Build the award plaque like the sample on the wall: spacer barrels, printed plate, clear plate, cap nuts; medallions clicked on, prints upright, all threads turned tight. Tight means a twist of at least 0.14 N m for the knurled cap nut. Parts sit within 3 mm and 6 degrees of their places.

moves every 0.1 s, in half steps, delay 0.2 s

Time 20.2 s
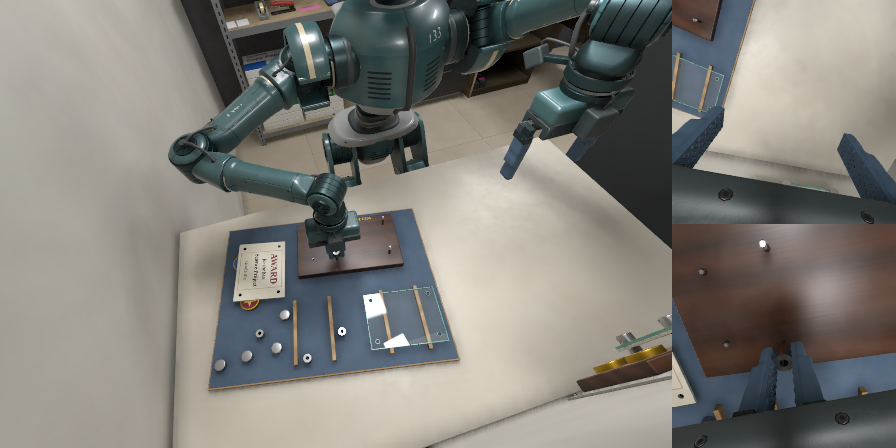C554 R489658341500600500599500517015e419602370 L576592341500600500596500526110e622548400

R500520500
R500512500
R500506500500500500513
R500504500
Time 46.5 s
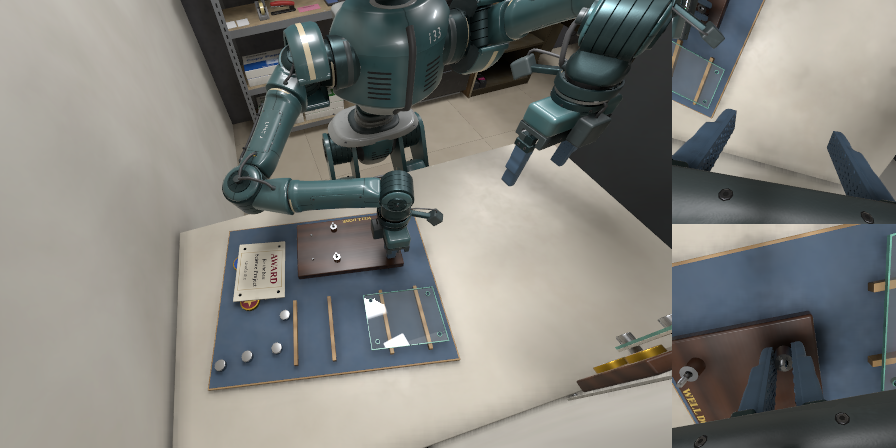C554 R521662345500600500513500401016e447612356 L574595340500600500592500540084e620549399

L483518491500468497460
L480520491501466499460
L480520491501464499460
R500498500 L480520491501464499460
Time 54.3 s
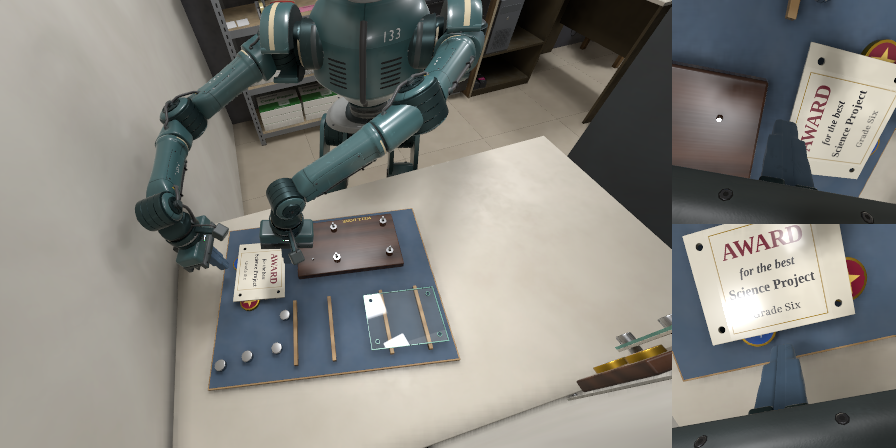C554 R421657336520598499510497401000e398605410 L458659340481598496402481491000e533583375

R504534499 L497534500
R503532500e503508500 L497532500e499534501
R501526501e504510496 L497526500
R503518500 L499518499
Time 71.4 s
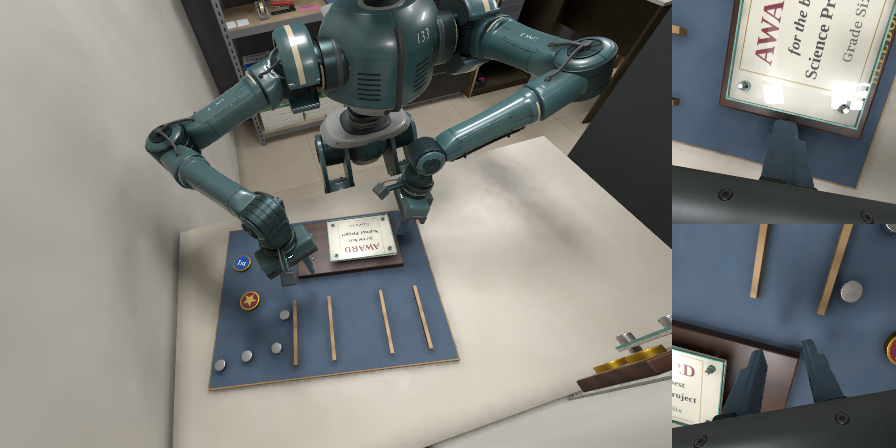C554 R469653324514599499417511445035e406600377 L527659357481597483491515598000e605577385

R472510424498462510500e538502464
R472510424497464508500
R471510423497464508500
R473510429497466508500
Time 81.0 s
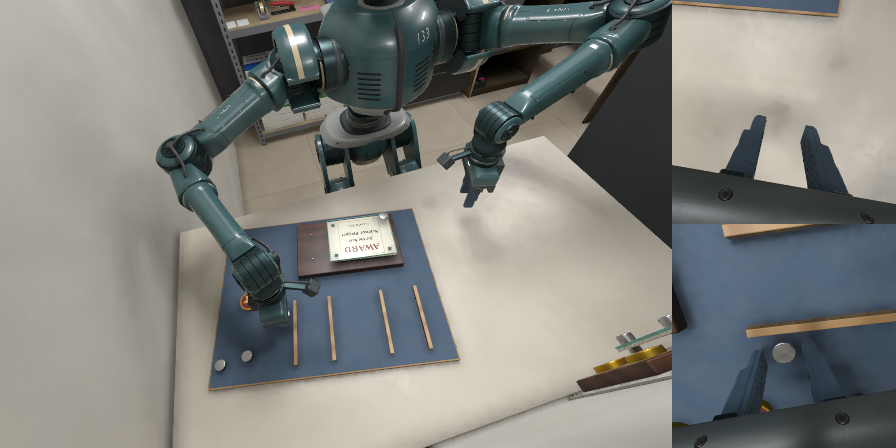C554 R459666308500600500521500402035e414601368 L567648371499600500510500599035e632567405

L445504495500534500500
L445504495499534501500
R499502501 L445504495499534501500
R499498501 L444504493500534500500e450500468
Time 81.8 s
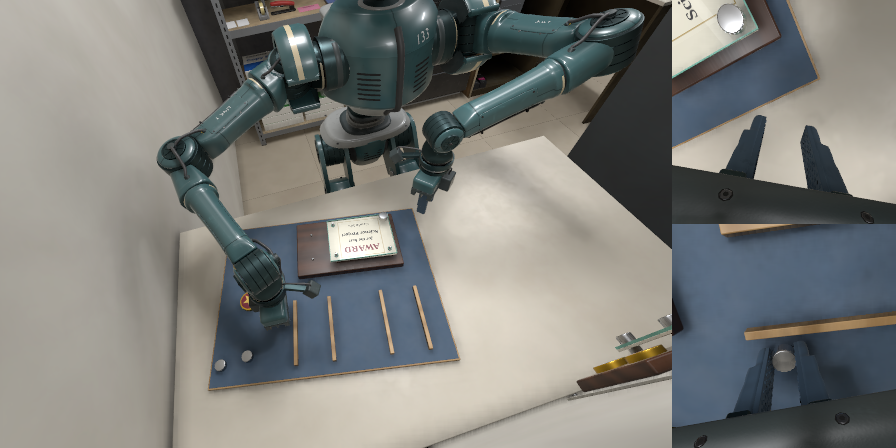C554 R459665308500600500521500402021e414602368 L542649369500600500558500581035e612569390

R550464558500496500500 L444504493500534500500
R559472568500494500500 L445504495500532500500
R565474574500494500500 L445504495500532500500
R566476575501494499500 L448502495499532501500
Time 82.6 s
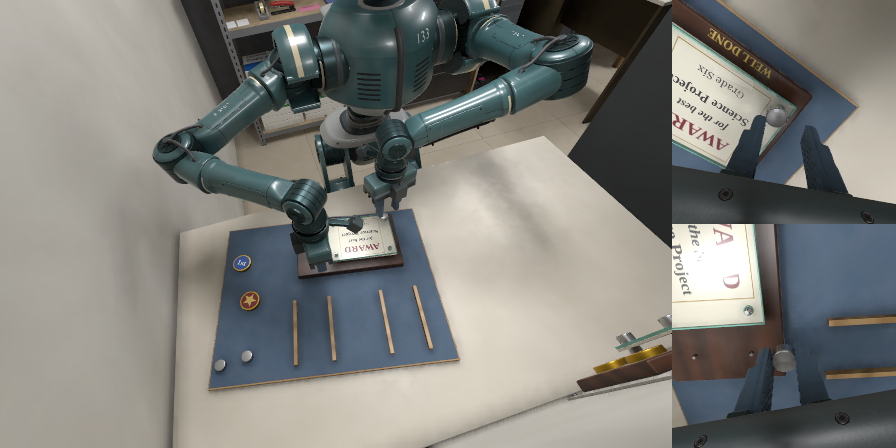C554 R482651334500600499527499404021e414599368 L519651367499600500589500545035e592574381

R518500522
R506500506
R500500500
hold
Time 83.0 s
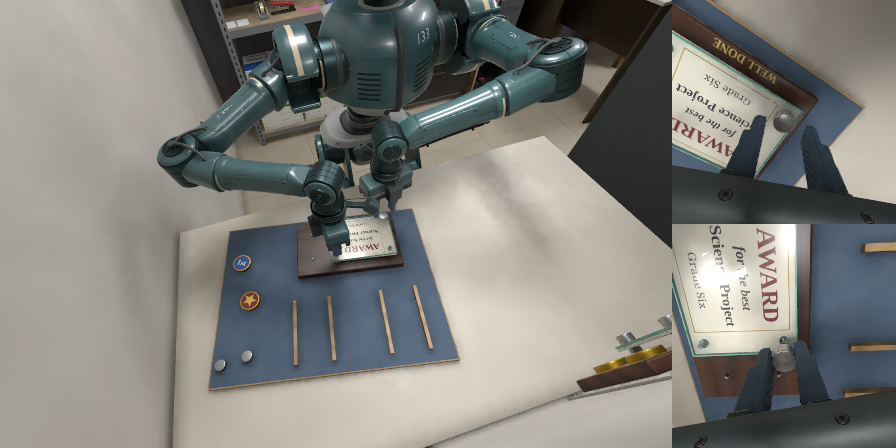C554 R489650342501600500529500404021e417599365 L518651367499600500591501542035e589574381

hold
R500508500
R500516500
R500520500
R500518500
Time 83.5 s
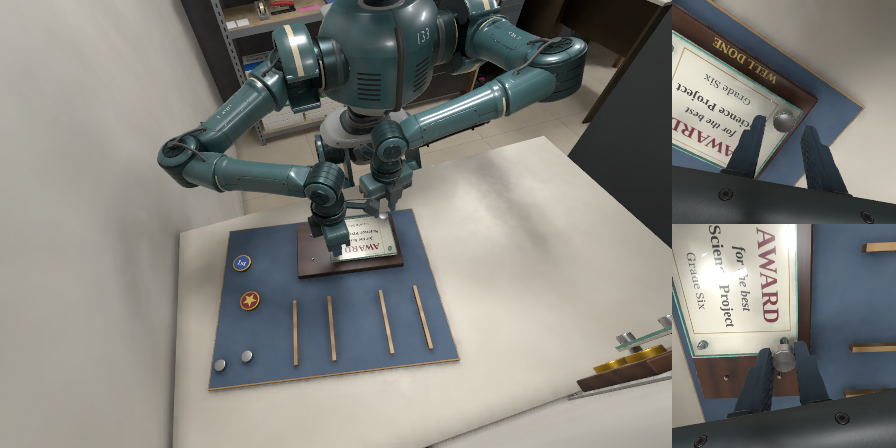C554 R489651342501600500529500404021e417599365 L518651367499600500591501542035e589574381

R500514500
R500510500
R500508500
R500508500
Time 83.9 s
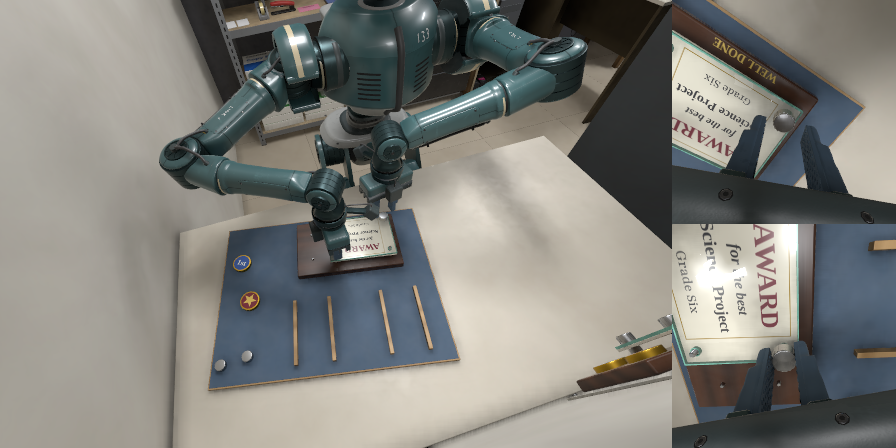C554 R489655342501600500529500404021e417601365 L518651367499600500591501542035e589574381

R500508500
R500508500
hold
R500502500
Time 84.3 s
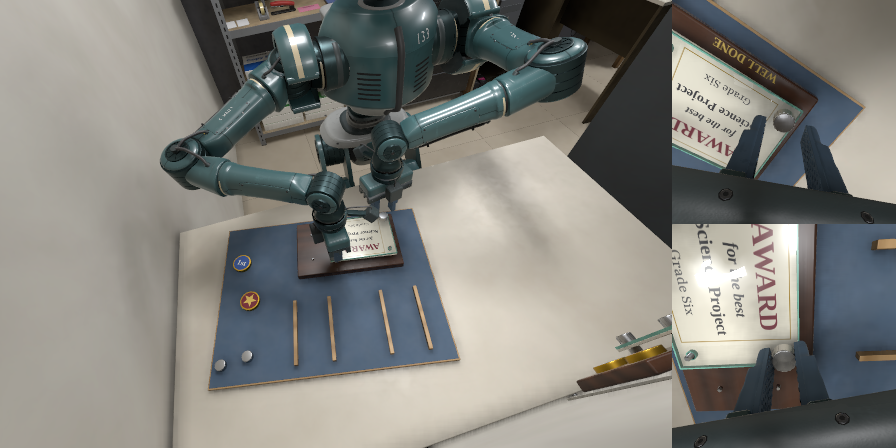C554 R489657342501600500529500404021e417601365 L518651367499600500591501542035e589574381

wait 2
L500510500
L500522500
L499524499
L500518500
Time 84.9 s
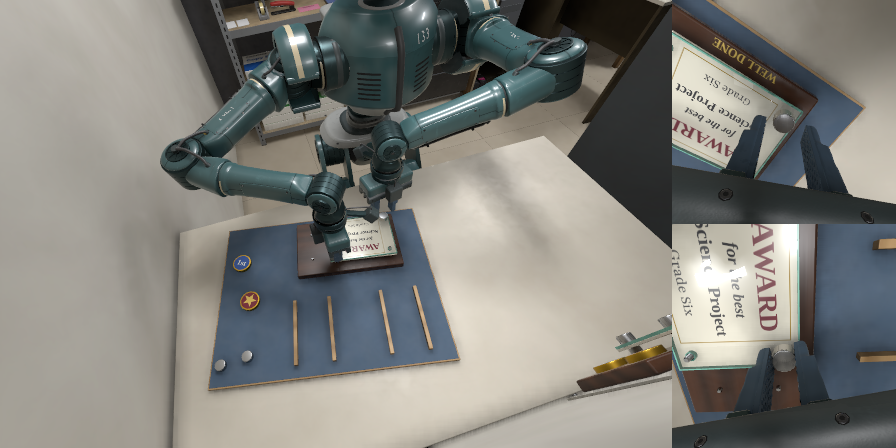C554 R489657342501600500529500404021e417601365 L518652367499600500591501542035e589576380

L500512500
L500508500
hold
hold
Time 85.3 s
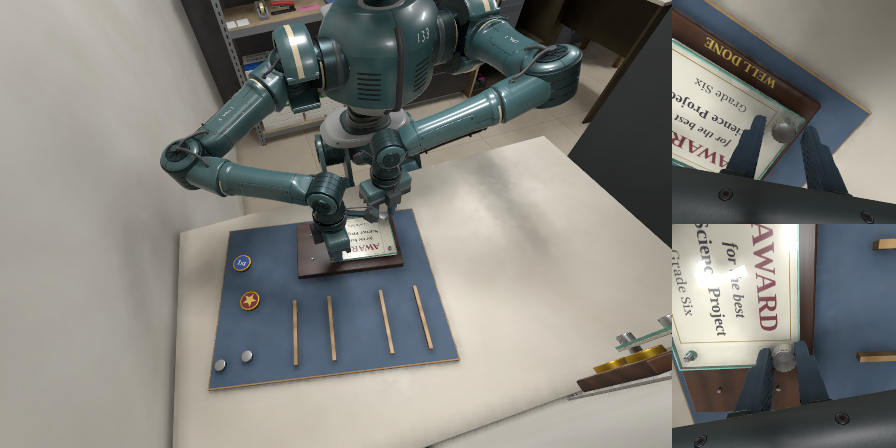C554 R489657342501600500529500404021e417601365 L518656367499600500591501542035e589577380

L500498500500500500465
hold
hold
hold
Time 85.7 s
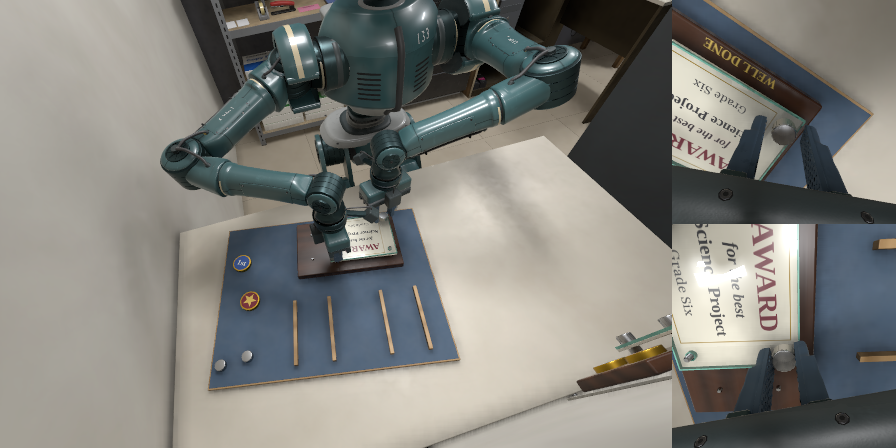C554 R489657342501600500529500404021e417601365 L518656367499600500591501542030e589577380

R500502500501506501500
R500502500501542501500
R500502500500580500500 L499500499500492500510
R500502500500598500500 L499500499500454500509
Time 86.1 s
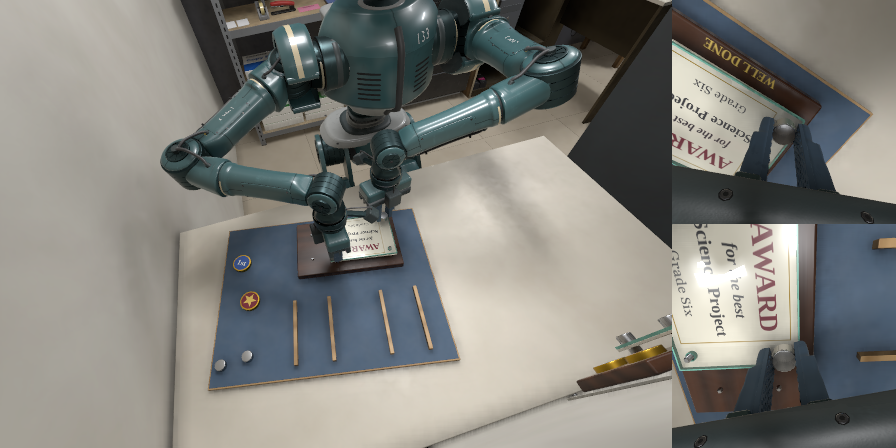C554 R489657342501600500527500404021e417602365 L518656367499600500591501542021e589577380

R500502500500600500500 L500500500500414500500e496486501
R500502500500600500500 L500500500500396500500
R500502500500600500500 L500502500500392500500
R500502500500598500500e500500500 L500500500500392500500
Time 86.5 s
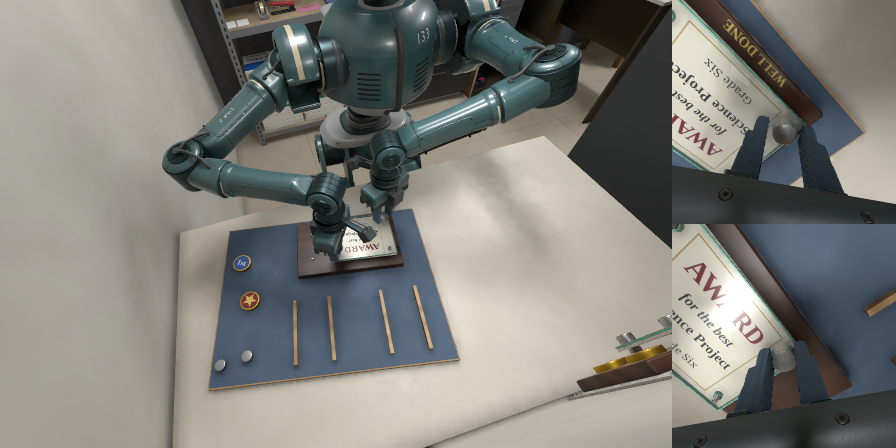C554 R489657341500600500461500408021e417603366 L518656367499600500571501570030e588576380

R500502500500602500500 L500500500500390500500
R500502500500602500500 L500500500500390500500
R500502500500602500500 L500500500500390500500
R501502501500600500500 L500500500500392500500e491482503
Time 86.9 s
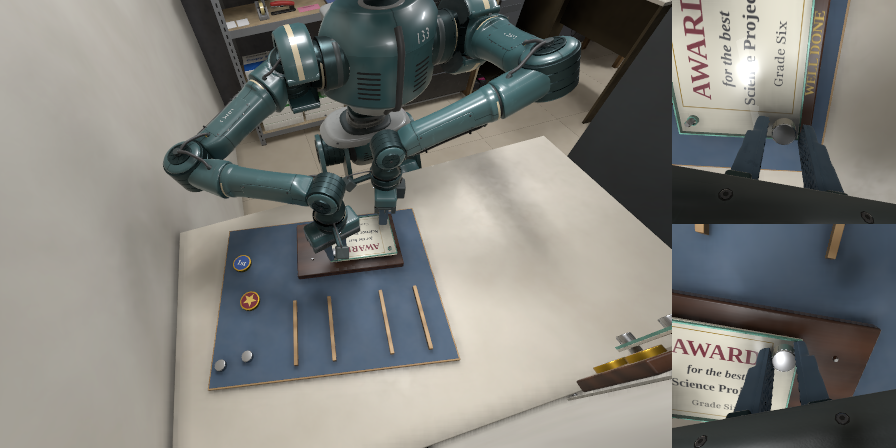C554 R489657341500600500408500461021e417603366 L518656367500600500497500600030e587574380

R501502501500600500500 L500500500500390500500
R501502501500600500500 L500500500500392500500
R501502501500602500500 L503500500500392500500
R501502501500600500500e500502500 L501500501500392500500
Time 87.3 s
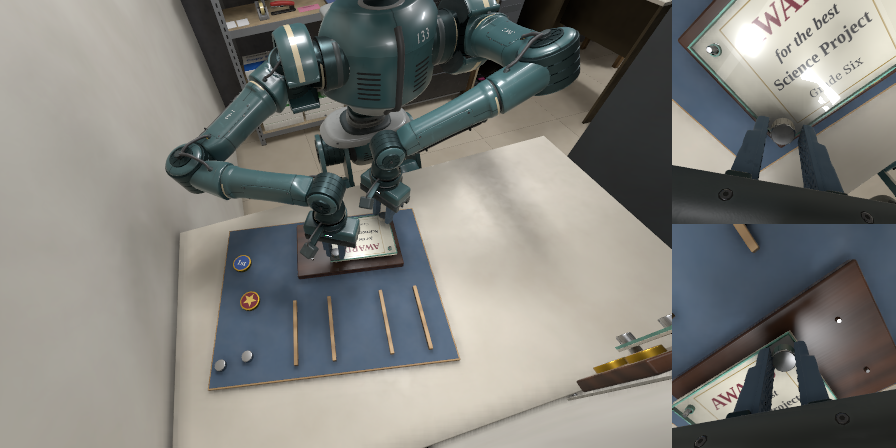C554 R489657341500600500406500535021e418605366 L518656367500600500424500565030e585570381

R501502501500600500500 L500500500500390500500
R501502501500600500500 L500500500500390500500e486476505
R501502501500592500500 L499500499500392500500
R501500501500556500500 L500500500500392500500
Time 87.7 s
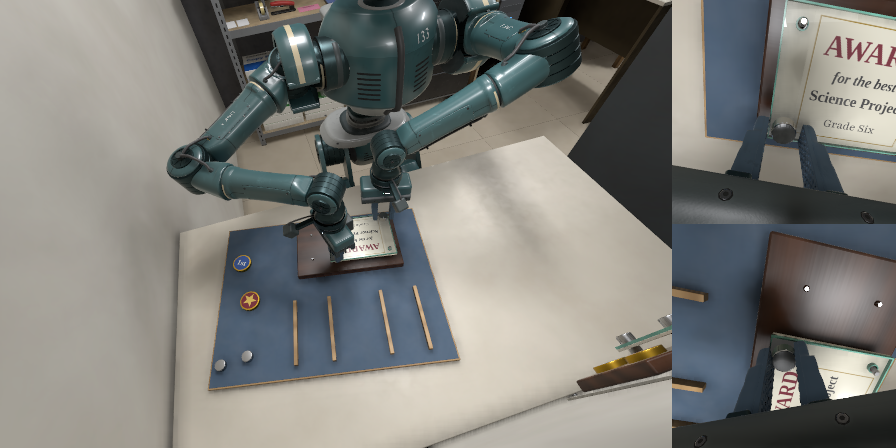C554 R488657341500600500458500591021e418606366 L518656367499600500401500487030e584567382

R501500501500512500510 L500498500500392500500
R503500500500458500509 L500500500500394500500
R500500500500414500500 L500500500500398500470
R499498499500396500500 L500500500500438500500
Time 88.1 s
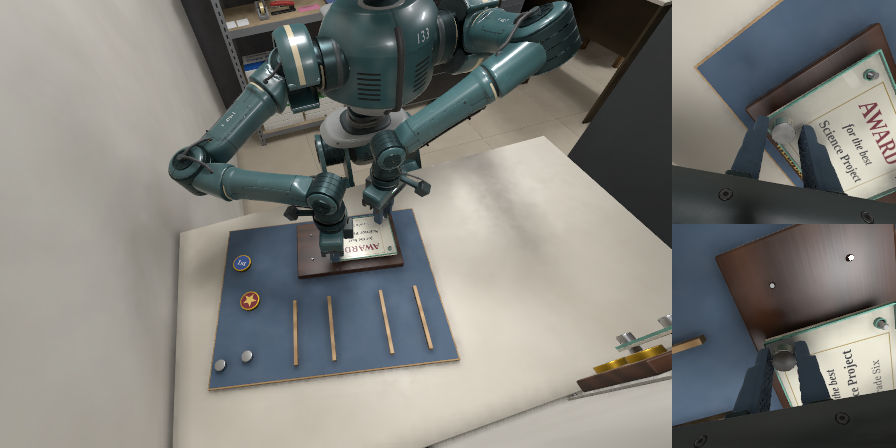C554 R489657342500600500499500600027e418607366 L518656367499600500442500418030e580562383

R500496500500390500500 L500500500500486500500
R501498499500392500500 L500500500500542500500
R500498500500392500500e496486498 L500500500500586500500
R500498500500390500500 L500500500500606500500
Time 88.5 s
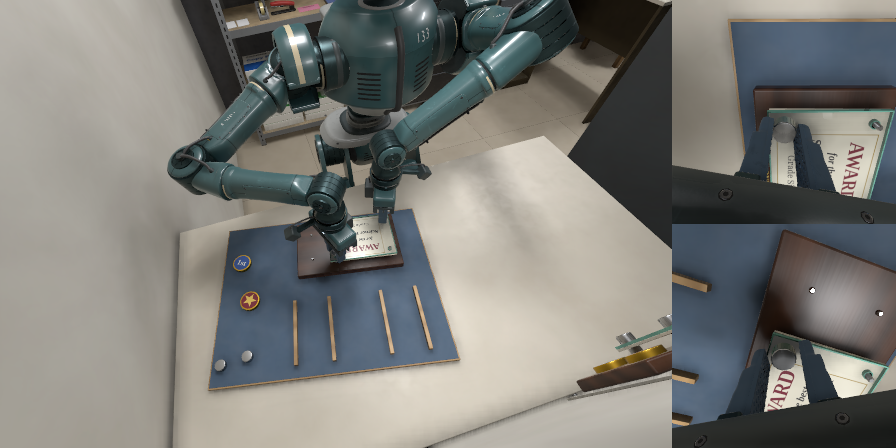C554 R489657342500600500432500574030e418606366 L518656367499600500485500401021e578559384

R500498500500392500500 L500500500500608500500
R500498500500392500500 L500500500500608500500
R500498500500392500500 L500500500500608500500
R500500500500392500500 L499500499500608500500
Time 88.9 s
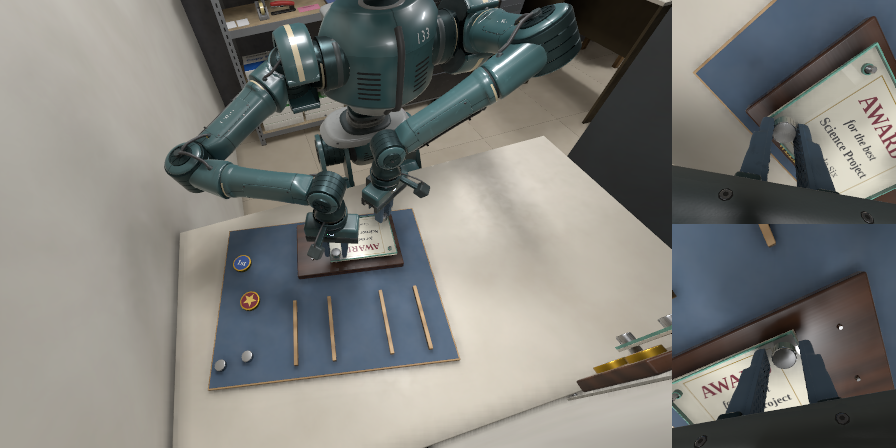C554 R489656342500600500401500489030e418604366 L518656367499600500416499445021e583565382

R500500500500392500500 L499500499500608500500
R500500500500390500500 L499500499500610500500
R500500500500392500500 L499500499500608500500e503514497
R500500500500392500500 L499500499500608500500
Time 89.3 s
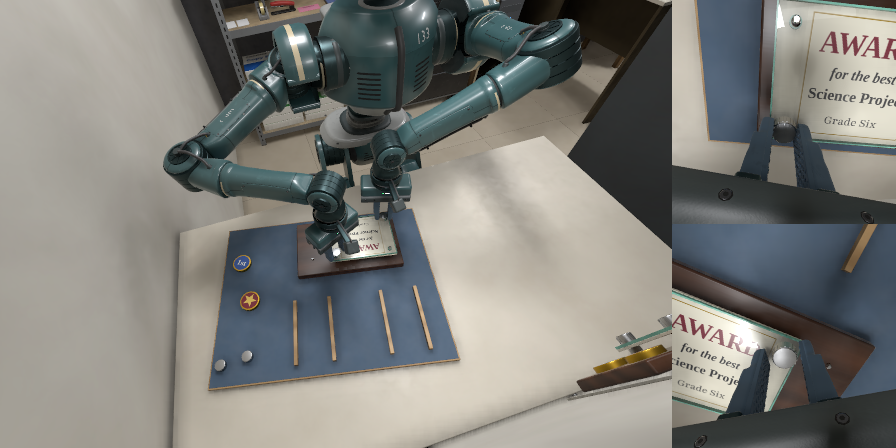C554 R489656342500600500433500426030e417603366 L518656367499600500401499514021e585569381

R499500499500392500500e500486497 L499500499500608500500
R499500499500392500500 L499500499500608500500
R500500500500390500500 L497500500500610500500
R500500500501392501500 L497500500499608501500
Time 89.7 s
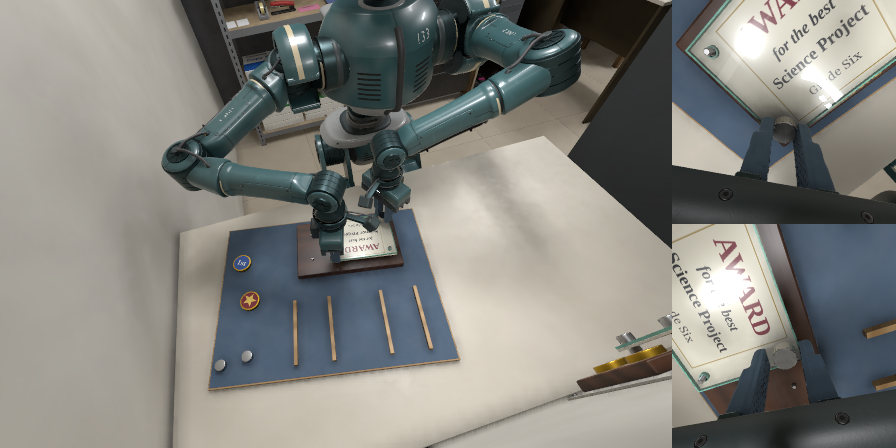C554 R489656342500600500508500400030e417601365 L518656367500600500443500582021e586572381

R500500500500392500500 L497500500499610501500
R500500500500394500500 L497500500500608500500e499506499
R500500500500390500500 L497500500500610500500
R500500500500392500500 L497502500500608500500
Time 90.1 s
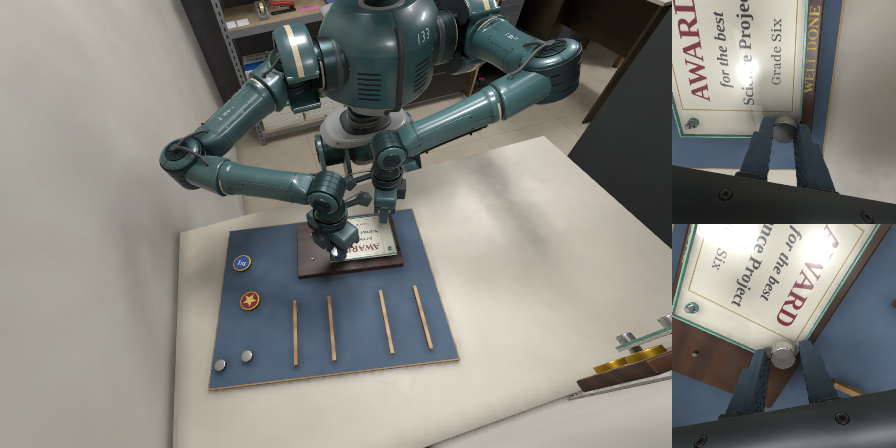C554 R489656341500600500579500439030e417600365 L518656367500600500522500598021e588575380

R499500501500392500500 L499502501500608500500
R500500500500394500500 L499502501500606500500
R500500500500390500500 L499500501500610500500
R500500500500390500500 L499502501500610500500
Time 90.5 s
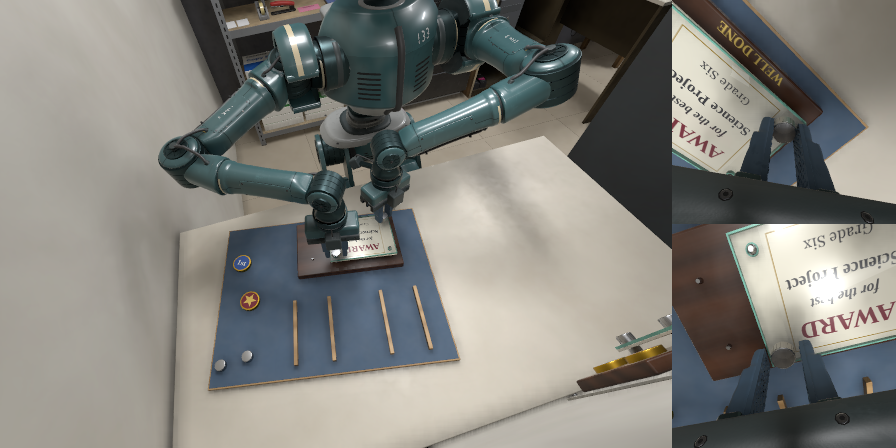C554 R489656342500600500599500517030e417600365 L518656367500600499587501550021e588577380

R500500500500400500470e499490499 L499502501500608500500
R500500500500438500500 L499502501501608499500
R500500500500486500500 L499502501501608499500e500502500
R500500500500542500500 L500502503500610500500
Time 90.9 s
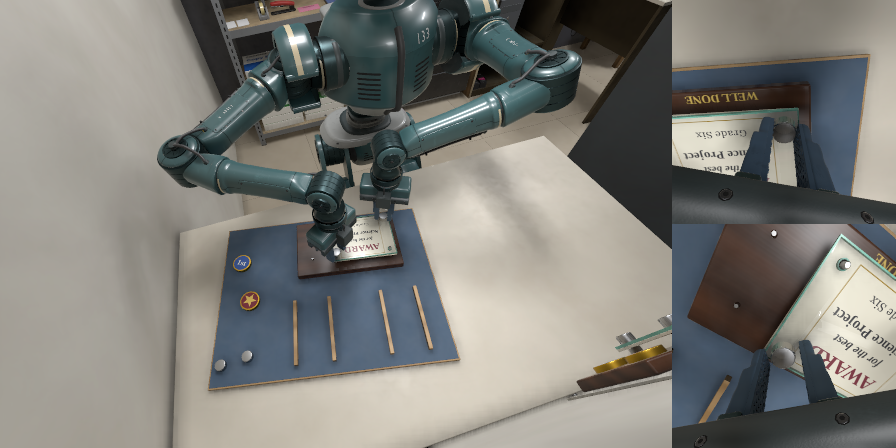C554 R489656342501600500556499583028e417598365 L518656367499600499595501469021e589579380

R500500500500588500500 L500502503500602500500
R500500500500604500500 L501502501500562500500
R500500500500608500500
R500500500500608500500
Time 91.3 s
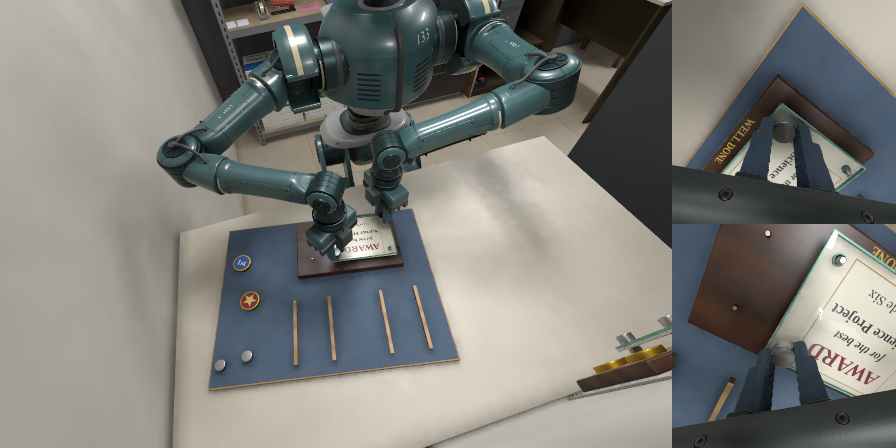C554 R489656341501600500581500559020e417599365 L518656367499600500539500408021e590581380

R501500501500608500500e501498499 L500502500500492500510
R501500501500610500500 L500502500500454500500
R501500501500610500500 L500500500500412500500
R501500501501608499500 L500498500500396500500
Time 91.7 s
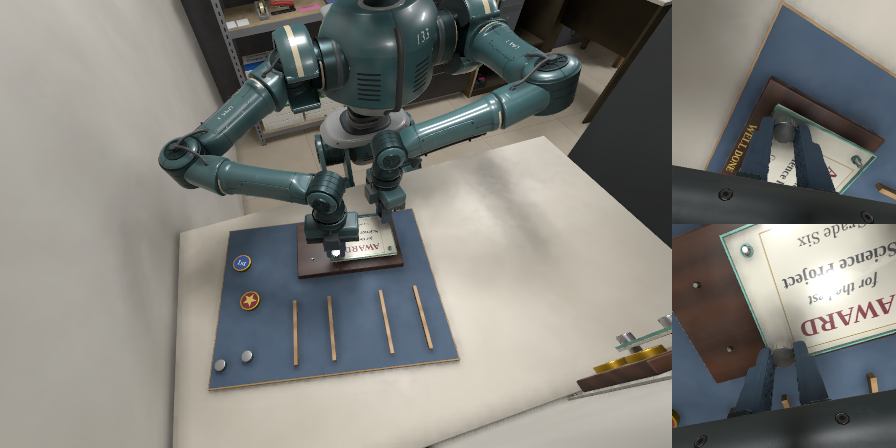C554 R489656341500600500598500480020e417600365 L518656367499600500542500409027e590581380

R501500501501610499500 L500500500500392500500e494490500
R501500501500608500500 L500500500500392500500
R501500501500608500500 L500500500500390500500
R501500501500608500500 L501500501500392500500
